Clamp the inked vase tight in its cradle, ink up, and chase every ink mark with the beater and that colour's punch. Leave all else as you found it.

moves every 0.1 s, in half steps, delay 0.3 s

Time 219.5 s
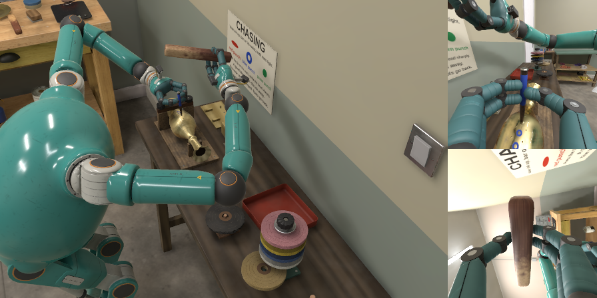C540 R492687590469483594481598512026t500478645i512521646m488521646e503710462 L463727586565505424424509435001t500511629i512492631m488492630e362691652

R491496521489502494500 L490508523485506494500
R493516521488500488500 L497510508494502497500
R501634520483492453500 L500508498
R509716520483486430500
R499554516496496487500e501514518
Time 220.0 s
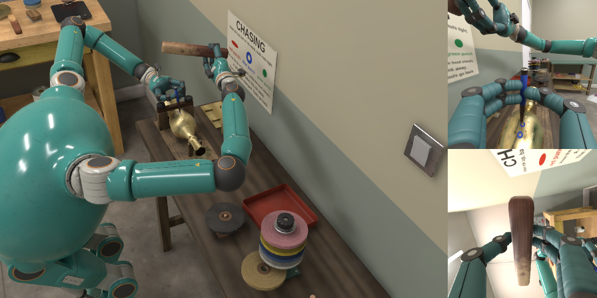C540 R490687595469493595486599503026t500478645i512521646m488521646e503699466 L460727592561492421422506438001t500511629i512492631m488492630e363692652

R482330513511510555500
R479320507511512555500
R490432500
hold
R504500499
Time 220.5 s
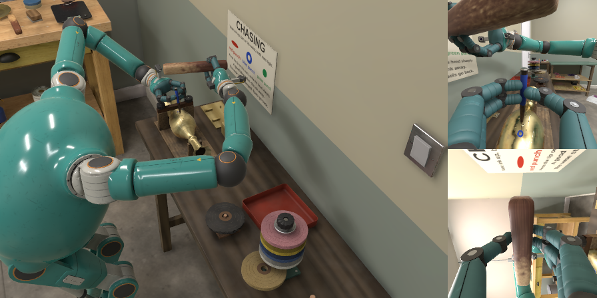C540 R489695600467501594497600498026t500478645i512521646m488521646e503698471 L461728592561491421421507438001t500511629i512492631m488492630e363693653

hold
hold
R497500508496500499500 L497496508496500499500
R494500515492500499500 L494492515494500497500
R489498518492500497500 L490496525489500494500t500484490
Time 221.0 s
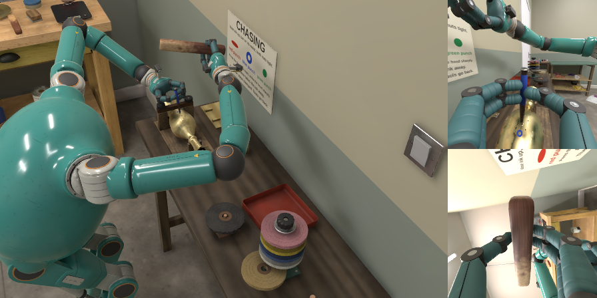C540 R487687600469497595487599499026t500478645i512521646m488521646e502695470 L460728592561491421421507438001t500511629i512492631m488492630e363693653

R491498517492500497500 L487504530485500494500
R493498517490500496500 L493512521
R495522515489498490500 L499512506
R509636508487490455500 L500508498
R520718499485482433500e511564518
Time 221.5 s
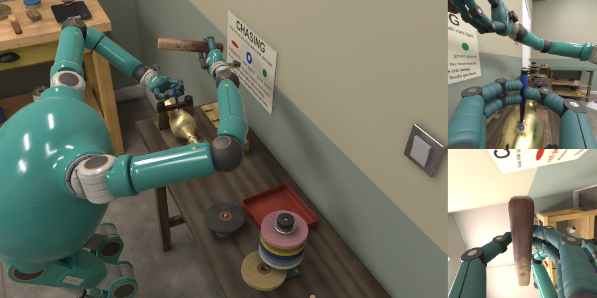C540 R486687604469502595489599494026t500478645i512521646m488521646e501690474 L458727597561483422422504438001t500511629i512492631m488492630e363694653

R500556512496496487500
R473332528512514553500 L500502500500500500500
R468322521512514553500
R487432508
hold
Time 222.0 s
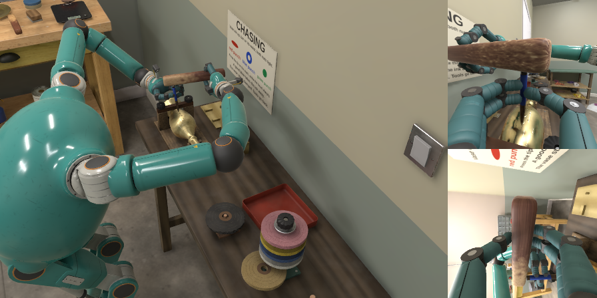C540 R487711607466519592515598485026t500478645i512521646m488521646e501694478 L459729597561482422422504438002t500511629i512492631m488492630e363695653

R504500499
R500498498500500502500 L500500500
R508494491501502504500 L502490498
R519490483501506506500 L511476498502502500500
R540478464503514517500 L528454492504502503500
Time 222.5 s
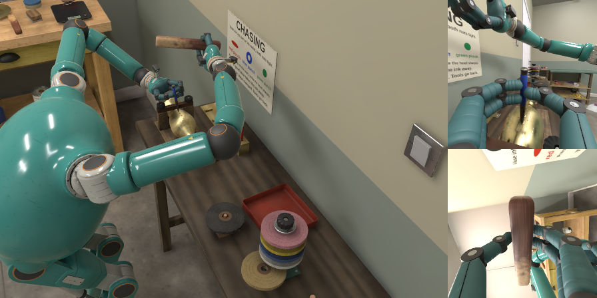C540 R483688610469507595491599490026t500478645i512521646m488521646e499686479 L458729597560482422422504438001t500511629i512492631m488492630e364695653

R561466449506524527500 L549440486507502505500
R575460435506530535500 L575442478509504508500e544484501
R580458430506534539500 L593456475511506510500e577486500
R581460424508534540500 L604478470511506510500
R578466419508534540500 L606500471511504510500
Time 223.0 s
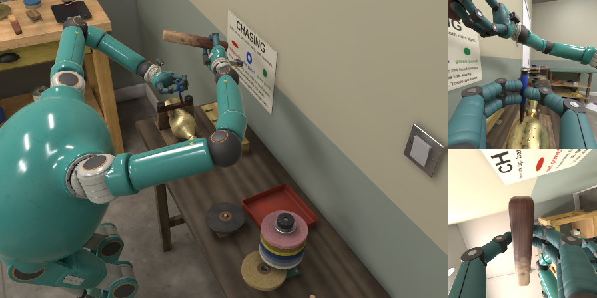C540 R492683603479501598479598494026t500478645i512521646m488521646e500686471 L464720596560486421421504439001t500511629i512492631m488492630e365693653

R573468412510534540500 L604520470511502510500
R567472410510534540500 L600540472511502510500
R564478407510534540500 L593558475511504510500
R560482404510534540500 L585570477511504508500
R554486401512534540500 L568576481509502508500e580524468
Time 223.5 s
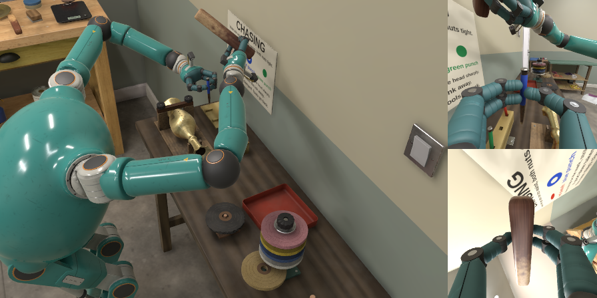C540 R514673582512493599446583513026t500478645i512521646m488521646e498684450 L491717588556499417417503444001t500511629i512492631m488492630e390692651

R549490398512534538500 L549574486507500507500e566514468
R545494396514534539500 L528554492
R542496393516536539500 L513532496502500500500
R536500392516536537500 L504516501502500500500
R530504389518534537500
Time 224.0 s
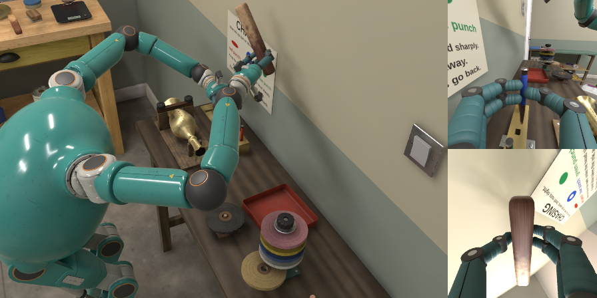C540 R530668555546494589428556541026t500478645i512521646m488521646e489681430 L511736583553511416415501447001t500511629i512492631m488492630e414697642

R528508389520536538500
R526512391520536538500
R523516392522536538500
R522520390524538538500
R522524390526538539500
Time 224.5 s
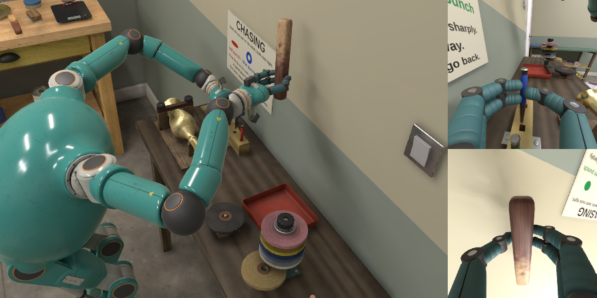C540 R541669525574503568433521572026t500478645i512521646m488521646e478682414 L513740582552512416415501447001t500511629i512492631m488492630e417699641

R521528392526538541500
R525534395528540541500
R529538397529542543500
R534544402529542545500
R539548409527542545500
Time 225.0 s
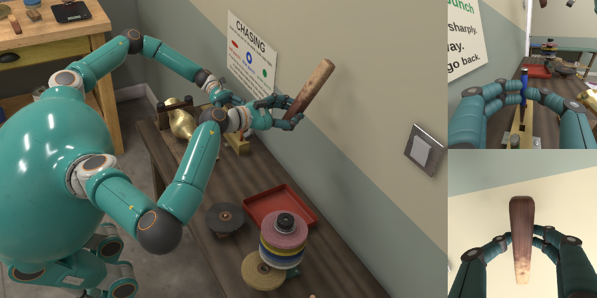C540 R547676494589521541462482591026t500478645i512521646m488521646e466684404 L513740582553512416415501447001t500511629i512492631m488492630e417699641

R546554418523542544500
R550558429521540546500
R553564438519538546500
R554570444515538545500
R555578450509536546500e552496545
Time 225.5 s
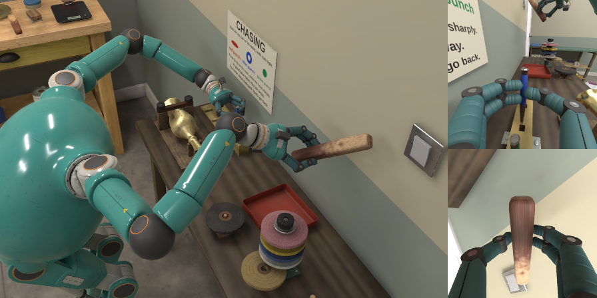C540 R557689468585550515512453587026t500478645i512521646m488521646e464684402 L513740582553512416415501447001t500511629i512492631m488492630e417699641

R555586458505534547500
R550588466503534545500
R544600469501532545500
R535606473499530542500
R526612480498530540500
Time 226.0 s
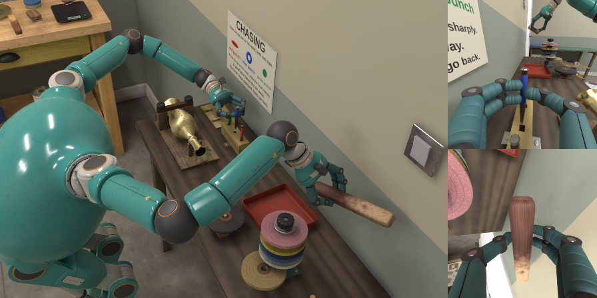C540 R570710452558582497560460569026t500478645i512521646m488521646e477683413 L513740582553512416415501447001t500511629i512492631m488492630e417699641

R517612484496526536500
R508606487495522530500
R502594488497516520500
R502576490498508512500e517532533
R501550492
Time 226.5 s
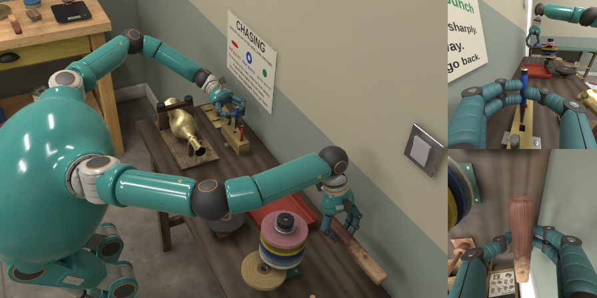C540 R578739446519597486587490548026t500478645i512521646m488521646e494691434 L513740582553512416415501447001t500511629i512492631m488492630e417699641

R503528496
R502514498
hold
R500498500
hold
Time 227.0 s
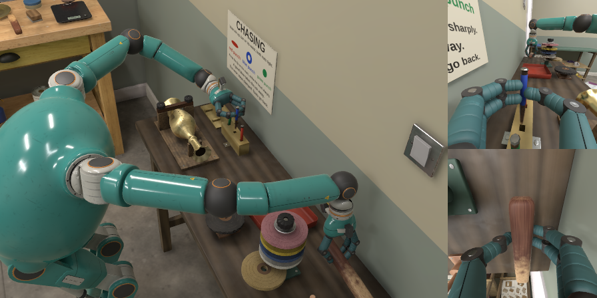C540 R578758443507598483591500542026t500478645i512521646m488521646e499699443 L513740582553512416415501447001t500511629i512492631m488492630e417699641

R500498500498502500500
R500500500
R500502500 L500504500
R500508500 L498508500
R500512500 L498512498t500484491m500517486
R500514500 L498514500
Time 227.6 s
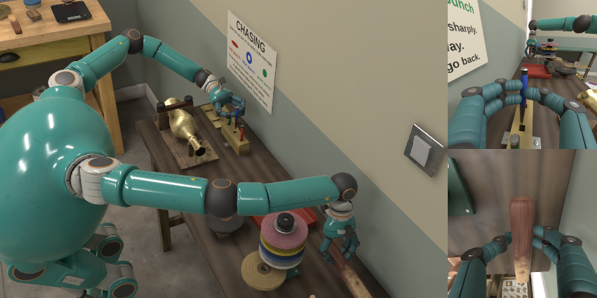C540 R578758443507598483591500541026t500478645i512521646m488521646e499700443 L513740582553512416415501447001t500511629i512492631m488492630e417699641

R500514498 L500518500
R500514500 L500524502
R500514500 L498530502
R500514500 L497532504
R500512498 L499534504
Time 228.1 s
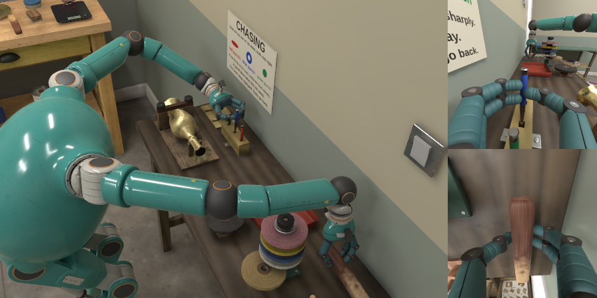C540 R578762443507598483591500541026t500478645i512521646m488521646e499701443 L513744582553512416415501447001t500511630i512492631m488492630e417701641

R500508498 L500530502
R500506500m500475490 L498524500
R500502500 L500514502
L500508502
L500504500
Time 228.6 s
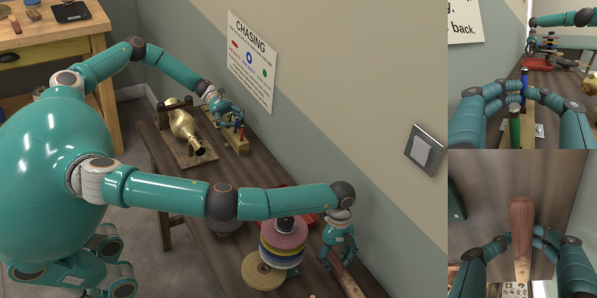C540 R578765443507598483591500541026t500478645i512521646m488521646e499703443 L512752583552512416415501447001t500511630i512492631m488492630e418706640

hold
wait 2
R500502500
R500506500
R500510500
R500510500
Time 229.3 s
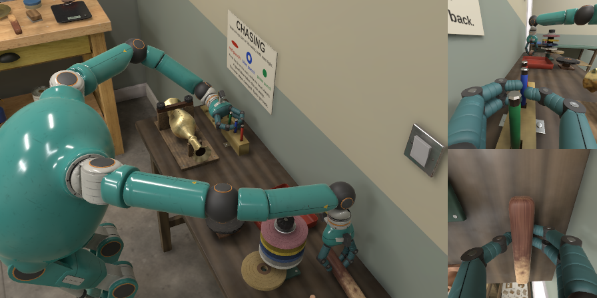C540 R578766443508598483591500541026t500478645i512521646m488520646e499703443 L512755583553512416415501447001t500511630i512492631m488492630e419708640

R500508500
R500508500
R500498500
hold
hold
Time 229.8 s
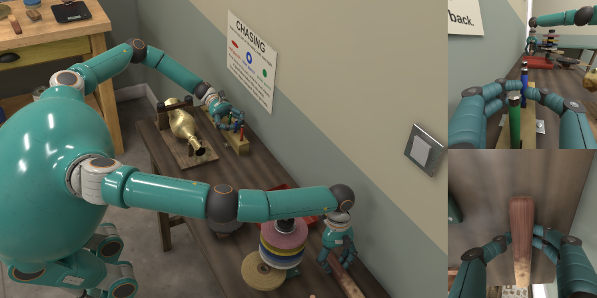C540 R578768443508598482591500541026t500478645i512521646m488521646e500704443 L512755583552512416415501447001t500511630i512492631m488492630e419708640

hold
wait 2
R500500500502498500500t500524489i500479492m500480492 Lt500487493i500512492m500514489
Rt500510497i500492498m500492498 L500500500500500502500t500495497i500505497m500506496
Rt500499500i500501500m500501500 Lt500501500i500499500m500499500
Rt500498500i500502500m500502500 L500498500500500498500t500502500i500498500m500498500
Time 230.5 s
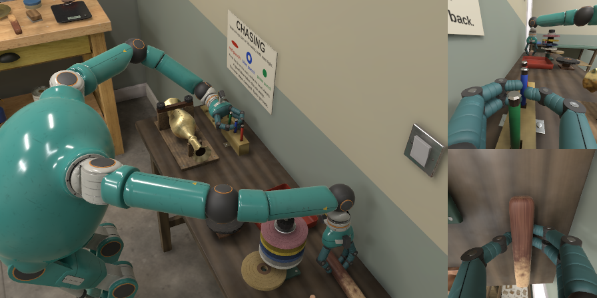C540 R578768443508598482591500541026t500478645i512521646m488520646e500704443 L512754583552512416415501447001t500511630i512492631m488492630e419708640

Rt500497500i500503500m500503500 L500490500t500503500i500497500m500496500
R500498500t500496500i500503500m500504500 L500480498t500504500i500496500m500495500
R498490502t500488500i500511500m500513500 L500460500t500512500i500488499m500488500
R497480504500502500500t500481500i500518500m500519500 L497444506t500517500i500481499m500481500
R497456504t500484500i500517500m500517500 L490428513
